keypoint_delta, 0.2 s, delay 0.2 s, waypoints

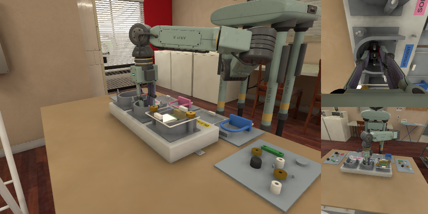R -61 225 646, 0 100 0, 83 0 56, 27. Base. Camera 309, -1 34 94, 100 3 0

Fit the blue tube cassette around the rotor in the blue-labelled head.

R513447499501500497501501498 B500500500
